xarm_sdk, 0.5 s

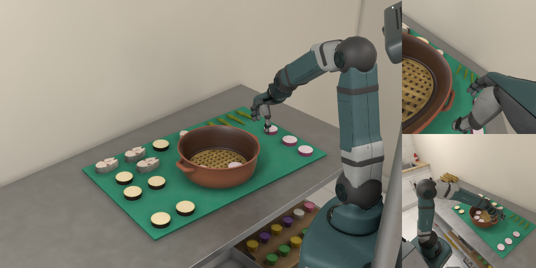R 469 -294 134, 0 1 -100, 79 -61 0, 67, tips 15 6 125, 21 88 126, 4 88 125. Base. Camera -178 1218 1080, 43 -74 -52, -86 -50 0
arm.set_servo_cartesian([469.0, -293.8, 133.7, -179.7, -0.3, 52.1])
arm.set_gripper_position(593)
arm.move_thumb(15.2, 5.7, 124.9)
arm.move_index(20.9, 87.9, 125.6)
arm.move_middle(4.2, 87.5, 125.2)
base.move(0.0, 0.0, 0.0)

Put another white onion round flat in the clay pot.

arm.set_servo_cartesian([416.8, -397.7, 90.5, -180.2, 0.2, 40.3])
arm.set_gripper_position(599)
arm.move_thumb(15.2, 5.8, 124.9)
arm.move_index(20.8, 87.7, 125.6)
arm.move_middle(4.2, 87.2, 125.2)
base.move(-0.2, 0.0, 0.0)
